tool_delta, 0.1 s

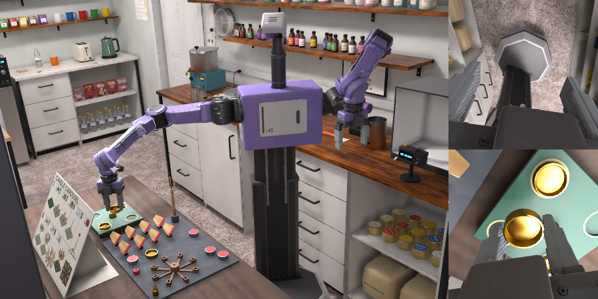R -500 888 1630, 1 100 0, -100 1 10, 44. L 414 630 1529, 0 100 0, -94 0 -34, 94. Base. Camera 987, -2 38 93, 100 7 0

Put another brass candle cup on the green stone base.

R471562502499500500495 L500500500 B500500500
